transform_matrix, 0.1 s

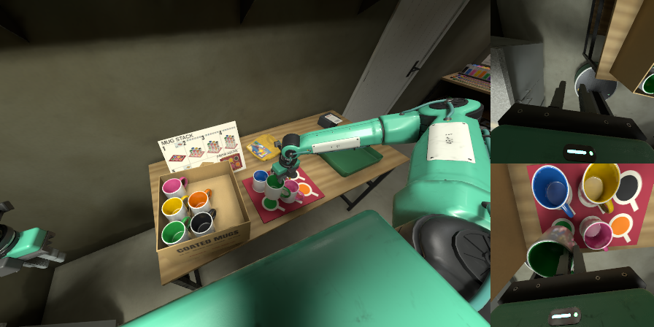R 474 -348 195, 1 0 -100, 13 -99 0, 6. L 407 404 311, 0 0 -100, 1 -100 0, 26. Base. Head -22 48. Camera 127 -29 799, 62 -25 -74, -37 -93 0
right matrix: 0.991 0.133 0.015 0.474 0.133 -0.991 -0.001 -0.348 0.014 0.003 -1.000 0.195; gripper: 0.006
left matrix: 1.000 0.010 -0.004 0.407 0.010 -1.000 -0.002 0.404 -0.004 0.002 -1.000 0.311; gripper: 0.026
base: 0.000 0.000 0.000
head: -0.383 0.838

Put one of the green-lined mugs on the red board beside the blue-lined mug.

right matrix: 0.991 0.134 0.015 0.473 0.134 -0.991 0.002 -0.346 0.016 0.000 -1.000 0.154; gripper: 0.000
left matrix: 1.000 0.010 -0.004 0.407 0.010 -1.000 -0.003 0.404 -0.004 0.003 -1.000 0.311
